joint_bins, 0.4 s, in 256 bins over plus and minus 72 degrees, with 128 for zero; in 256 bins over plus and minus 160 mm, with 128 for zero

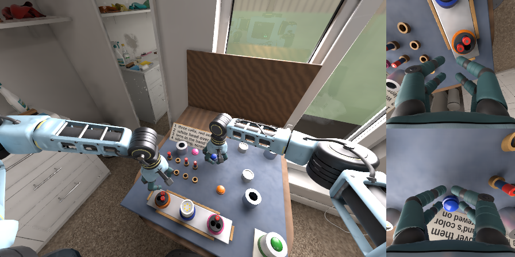R joints 80 17 -96 76 82 -79 -39, 509 -41 43, 0 0 -100, -17 99 0, 7, tips 18 -15 128, 19 9 126, -19 24 130, -19 -23 130. L joints 104 54 -116 133 -97 72 -140, 353 165 101, 4 -1 -100, -79 61 -4, 19, tips 19 18 131, 19 -18 131, -19 -17 131, -19 17 131. Torso joints 711. Base. Camera 136 12 595, 71 9 -69, 13 -99 0

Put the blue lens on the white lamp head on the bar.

128 124 131 121 128 126 150 77 128 117 130 128 143 132 128 144 131 128 113 132 128 128 128 128 128 128 128 43 128 128 128 128 128 128 128 128 128 128 128 128 128 128 128 128
